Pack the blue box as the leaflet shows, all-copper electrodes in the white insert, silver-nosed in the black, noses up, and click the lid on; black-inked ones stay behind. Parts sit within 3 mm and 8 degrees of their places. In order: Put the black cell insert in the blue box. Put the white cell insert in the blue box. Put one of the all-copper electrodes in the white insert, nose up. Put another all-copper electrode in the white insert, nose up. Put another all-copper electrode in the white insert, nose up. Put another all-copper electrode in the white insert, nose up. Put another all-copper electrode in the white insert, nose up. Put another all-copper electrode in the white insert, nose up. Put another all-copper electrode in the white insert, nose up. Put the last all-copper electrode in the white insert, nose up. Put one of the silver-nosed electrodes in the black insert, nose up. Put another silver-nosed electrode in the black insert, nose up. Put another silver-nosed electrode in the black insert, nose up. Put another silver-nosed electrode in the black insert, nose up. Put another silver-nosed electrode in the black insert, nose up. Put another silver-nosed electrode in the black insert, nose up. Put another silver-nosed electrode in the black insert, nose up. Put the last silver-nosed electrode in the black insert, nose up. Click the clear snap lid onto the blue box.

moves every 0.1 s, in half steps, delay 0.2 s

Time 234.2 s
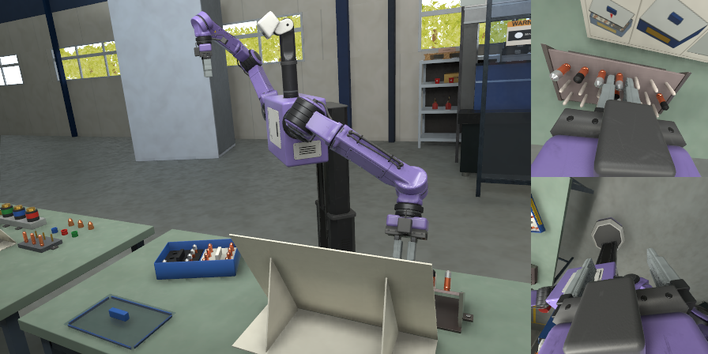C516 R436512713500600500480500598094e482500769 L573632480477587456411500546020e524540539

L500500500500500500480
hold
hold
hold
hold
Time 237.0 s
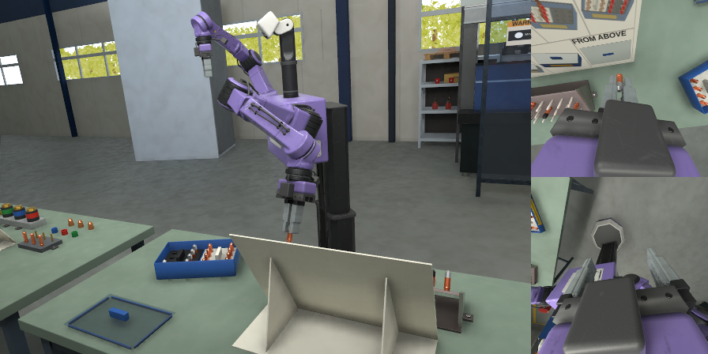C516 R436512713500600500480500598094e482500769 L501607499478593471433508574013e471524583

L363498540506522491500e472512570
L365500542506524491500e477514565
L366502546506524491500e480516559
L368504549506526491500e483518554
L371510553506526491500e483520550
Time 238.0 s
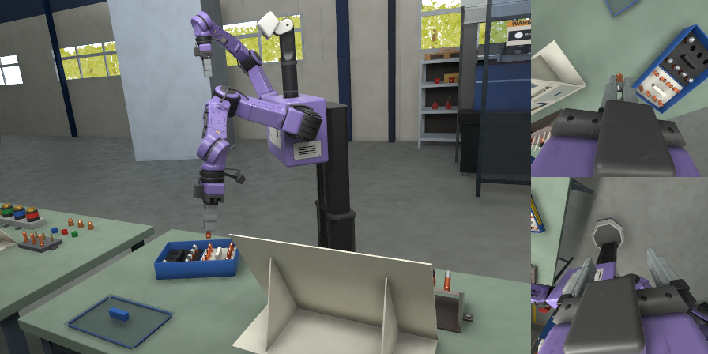C516 R436512713500600500480500598094e482500769 L443609519486598487466508594013e462532606

L393534583506530487500
L400540589508530487500
L407544596508532487500e498506510
L416550599508532487500e502496502
L426554593506530489500e501494492
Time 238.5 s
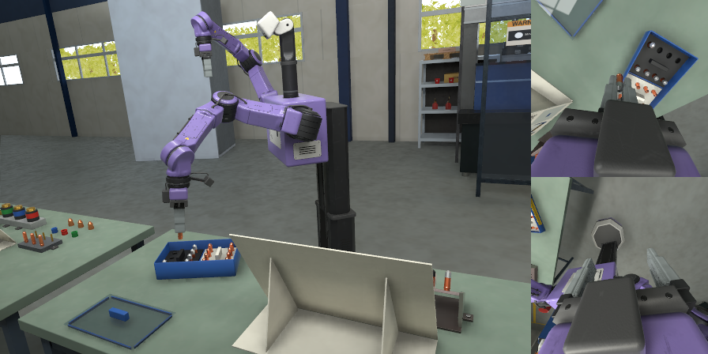C516 R436512713500600500480500598094e482500769 L421616536493600495487504599013e460536611

L437556583506526491500e498502486
L453556563505520493500e497512483
L468552545505514495500e495518483
L484544526
L492532513
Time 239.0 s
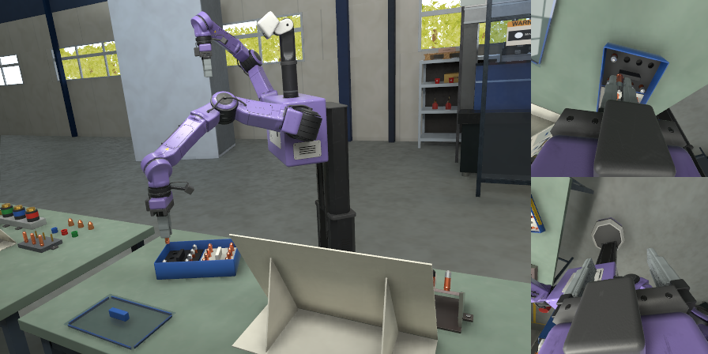C516 R436512713500600500480500598094e482500769 L409627551499600499504501600013e460537609

L497520506
L500510502
hold
hold
hold
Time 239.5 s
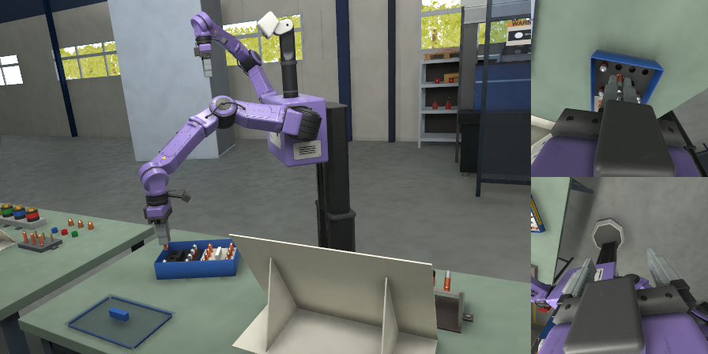C516 R436512713500600500480500598094e482500769 L408632554500600500506500600013e459539608

L503512496
L503524496498500498500
L503540496
L500548498
L500550498
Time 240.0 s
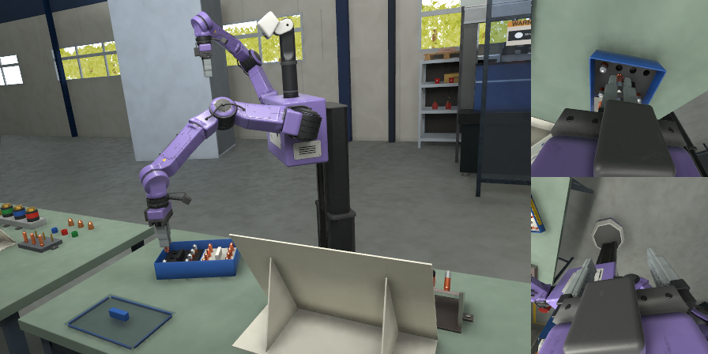C516 R436512713500600500480500598094e482500769 L408636553501600500506500600013e459541607

L500548500
L500540500
L502534500
L502530500e498520498
L500524500e498518498
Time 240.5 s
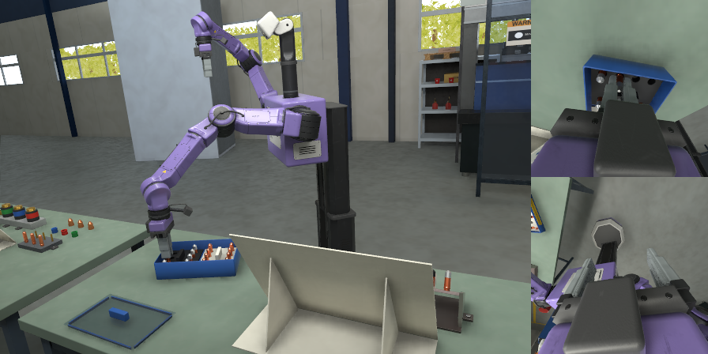C516 R436512713500600500480500598094e482500769 L408645553501600499506500600013e458547605

L500516500e496518499
hold
hold
hold
hold
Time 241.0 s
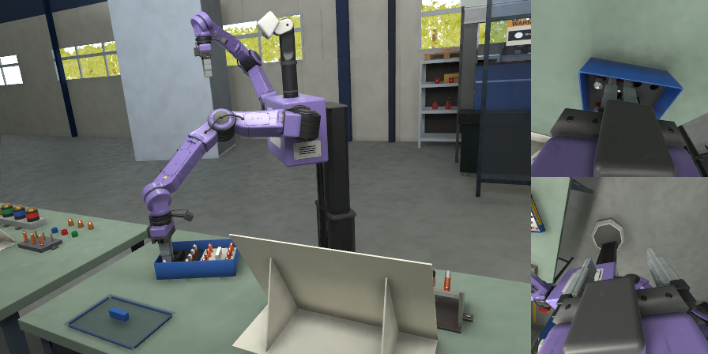C516 R436512713500600500480500598094e482499769 L408648553501600499506501600013e458550605

hold
L500502500500500500514
L500502500500500500505
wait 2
L500490500
L500476500
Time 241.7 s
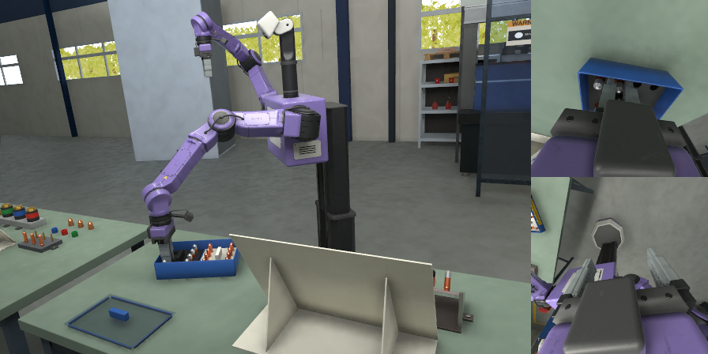C516 R436512713500600500480500598094e482500769 L408648553501600499506501600018e458550605

L505452497
L512426490500498502500
L529414472499494504500
L555418448497488506500e515432507
L581436428497482508500e517438497
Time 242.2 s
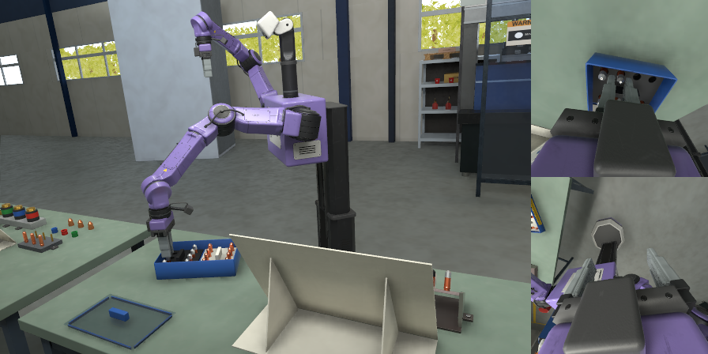C516 R436512713500600500480500598094e482499769 L410638552500600499505501600018e459542606

L598452413494480509500e517448485
L607466408494478509500e519452473
L609472407494478509500e518458465
L612474411494476509500e519460461
L614474414494476509500e521464457
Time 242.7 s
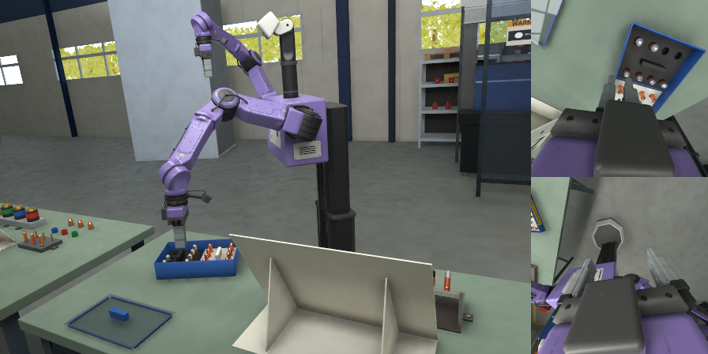C516 R436512713500600500480500598094e482500769 L428628535494600495491504600018e462531603

L616476416494476509500e524466453
L619478419494476509500e527468448
L621478421494476509500e530468444
L622480423494476509500e532470443
L624480428494476511500e537472439
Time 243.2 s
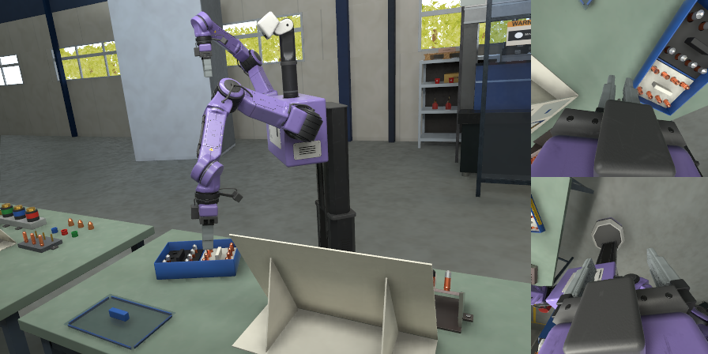C516 R436512713500600500480500598094e482500769 L452623518488599490474506596018e468523593

L625482430494476511500e541474438
L629484434494476511500e545476437
L630484437494476509500e549478435
L632486441494474509500e551480436
L635488446494474509500e555484436
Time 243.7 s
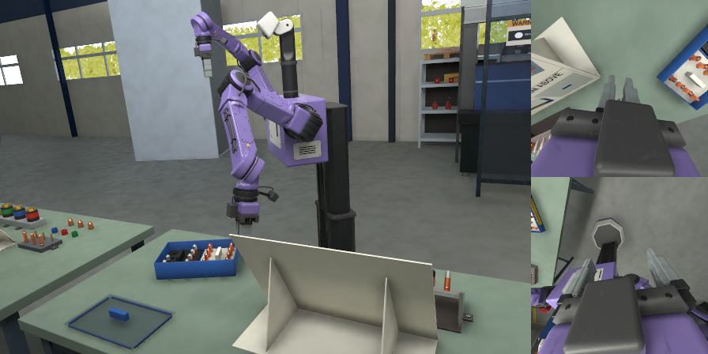C516 R436512713500600500480500598094e482500769 L478619504482597484458507590018e476518580

L637488448492474511500e559486437
L638490452492476511500e563490438
L637490456492476511500
L639492458494476509500
L640494463494476509505
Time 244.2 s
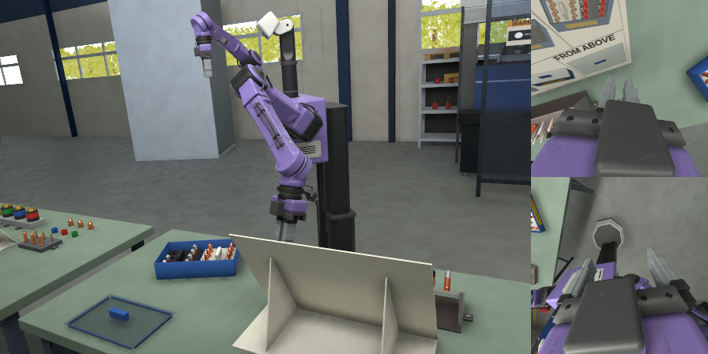C516 R436512713500600500480500598094e482500769 L506617493479595476442507581018e489515567

L641496467494474509500e576506444
L643498471494474511496e576510448
L644498474494476511500
L646500478492476509500
L645502482492476509500
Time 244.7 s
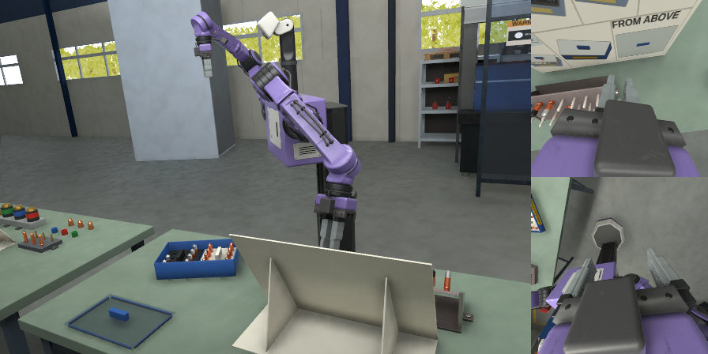C516 R436512713500600500480500598094e482500769 L535616486476592469428505569019e505516555

L644502486492476509500e584526459
L646504490494476509500e584532461
L641506491494476509505e581540465
L632512490494478509500e573552466
L611522488495480507496e560560468
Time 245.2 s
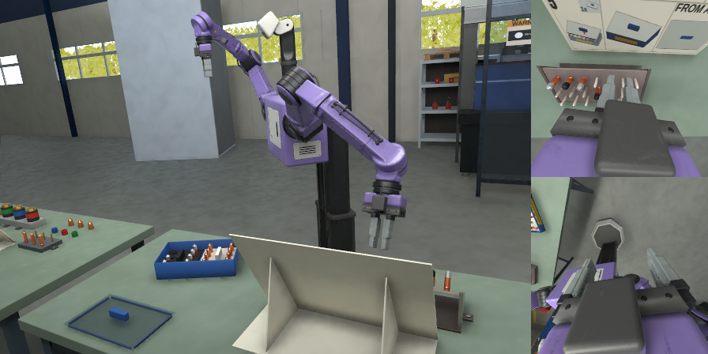C516 R436512713500600500480500598094e482500769 L568617483476588460416502555024e523521547

L586530484495484505500e549560472
L556532483497490504500
L529528485498494502500
L510520489
L501514494
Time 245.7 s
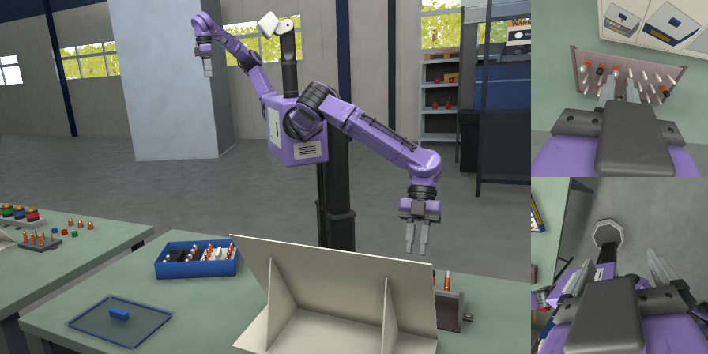C516 R436512713500600500480500598094e482500769 L582622480476587457412499547020e533532542

hold
hold
hold
L498506498
L497514495
L495522491
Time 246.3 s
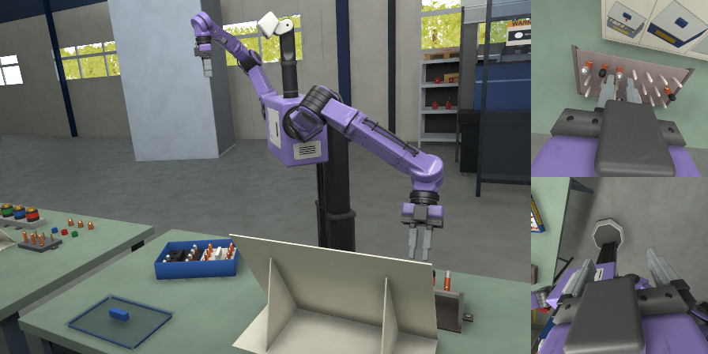C516 R436512713500600500480500598094e482500769 L582624479476587456412500547020e534533541

L494528487
L492530485
L491532482
L492528487
L494522489
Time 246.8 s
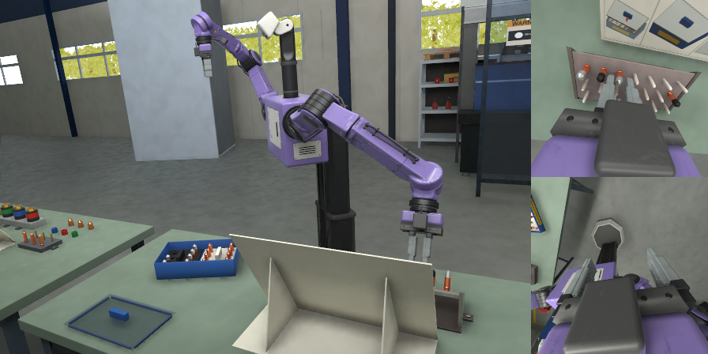C516 R436512713500600500480500598094e482500769 L581629477476587456412500547020e535536540

hold
L498506498
hold
L500500500500498500480
hold
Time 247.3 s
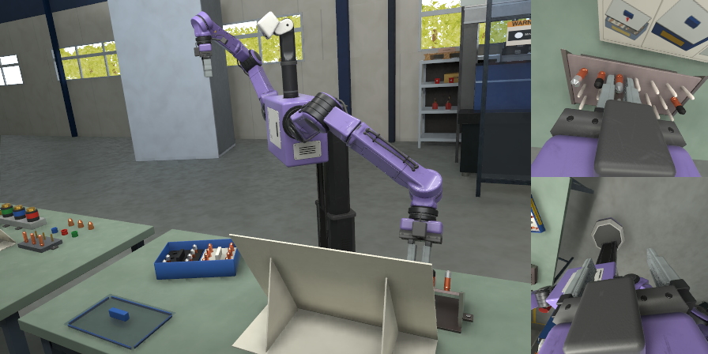C516 R436512713500600500480500598094e482500769 L580632475476587456412500547020e536538540

hold
hold
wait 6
L503486507
L508470515
L514446527
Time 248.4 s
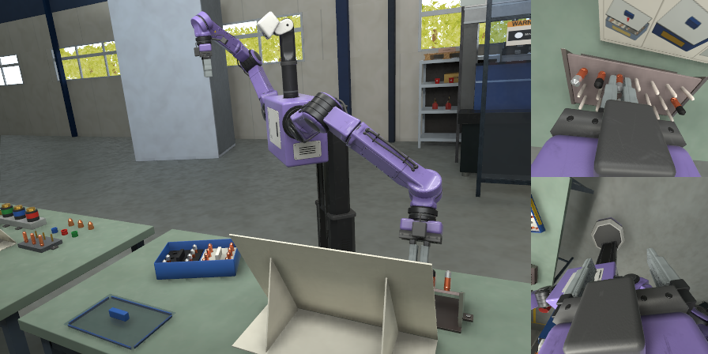C516 R436512713500600500480500598094e482500769 L580632475477587456411500546013e536538540

L514428537500502500500
L492420545500504498500
L462422546502508498500
L420436543503512496500
L387454536505514495500
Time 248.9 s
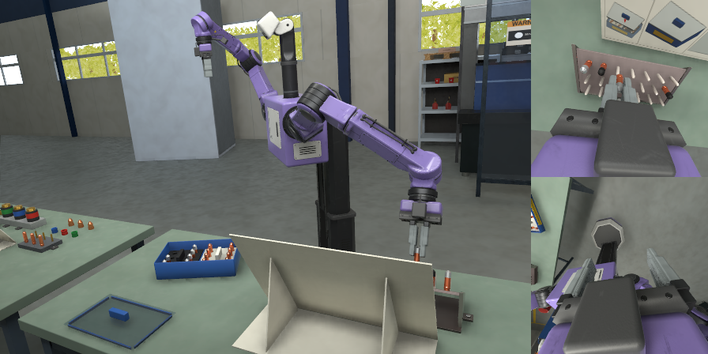C516 R437512713500600500480500598094e482500769 L579617483477587456412501548013e531528543

L365470532505516493500e401444544
L357478529505518493500e396456549
L353484530505520493500e398464554
L353486530505520493500e403468561
L353486530505520493500e406472565
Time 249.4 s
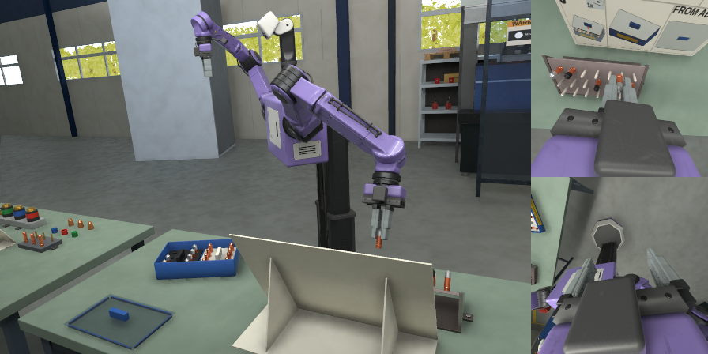C516 R436512713500600500480500598094e482500769 L552611489477589461418504558013e511516552

L353486532505520493500e409478570
L354488534505520493500e412482574
L354488536507520493500e418488577
L356490539508520491500e424492580
L356490539506520491500e430496581
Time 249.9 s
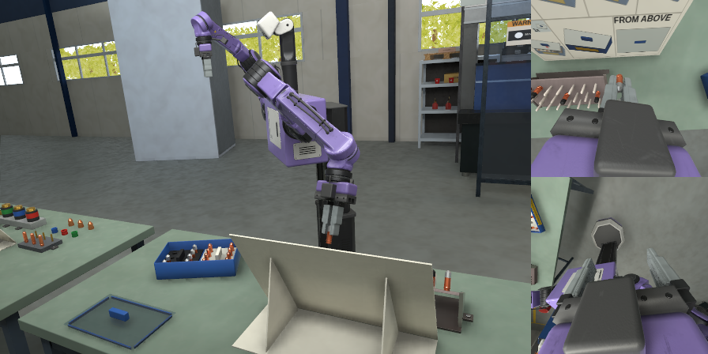C516 R436512713500600500480500598094e482500769 L525609495477591466426506567013e493512567

L357494541506520491500e435500582
L359494543505522493500e440506581
L359496545505522493500
L360496547506522491500
L360498549506522491500e457516576
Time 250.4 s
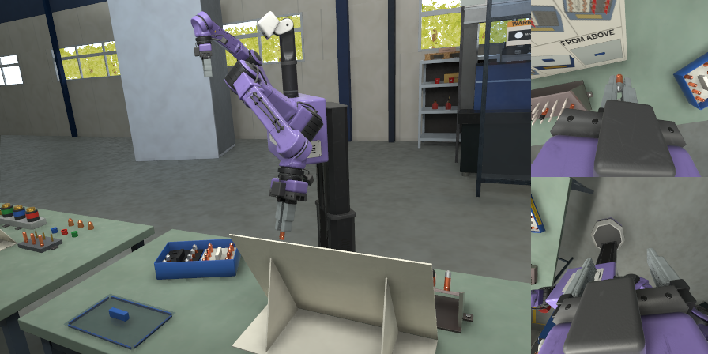C516 R436512713500600500480500598094e482500769 L493607504479594474438508578013e479512584

L361500552506524491500e461520573
L363504556508524491500e466524567
L364506558508524491500e471524562
L368508563508526489500e474524558
L369510565506526489500e477526555
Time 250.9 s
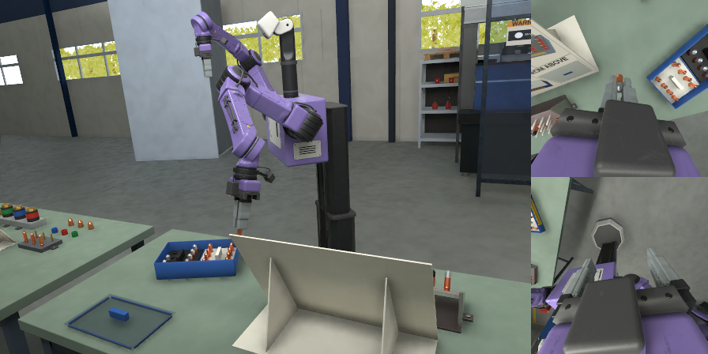C516 R436512713500600500480500598094e482500769 L467607514481596481451508587013e471516599

L373514570506526489500e478528549
L376518574506526489500
L379522579508528489500e491514529
L384528584508530489500e500500512
L390532589508530487500e504492499
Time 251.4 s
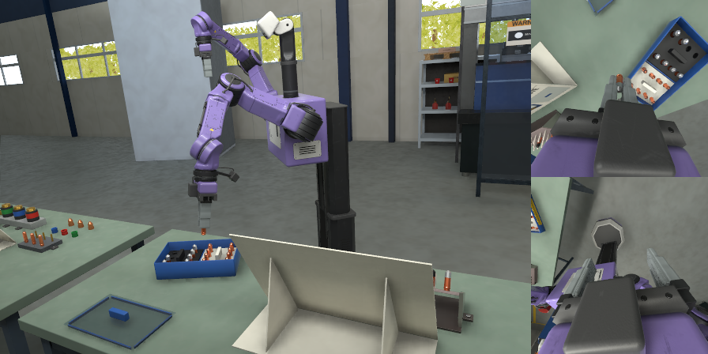C516 R436512713500600500480500598094e482500769 L438611530488599489471507595013e466522609

L395534594508530487500e503494494
L402540601508532487500e499504494
L409546604508532489500e492516499
L422554602506530489500e488524498
L433558594506528489500e484532497
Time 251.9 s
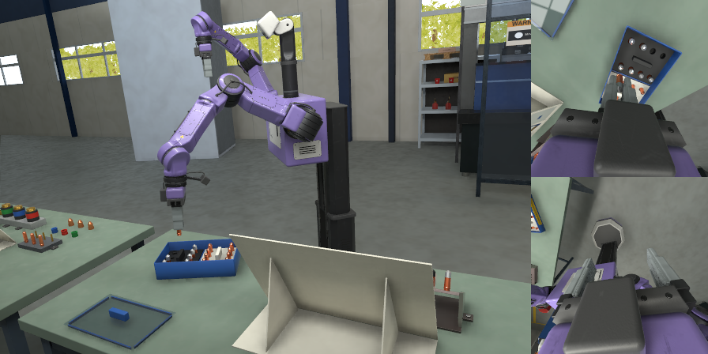C516 R436512713500600500480500598094e482500769 L419618547495600496491504599013e466522608

L451560575506522491500e482538497
L465556553505516495500
L481548529
L489536514
L497522506
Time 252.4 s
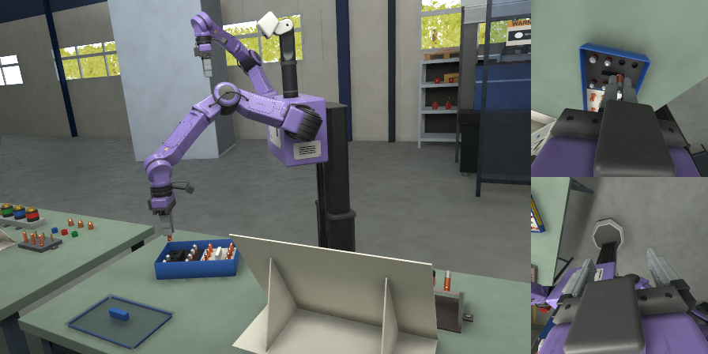C516 R436512713500600500480500598094e482500769 L409631562500600499506501600013e463529608

L499512504
hold
L500502500
hold
hold
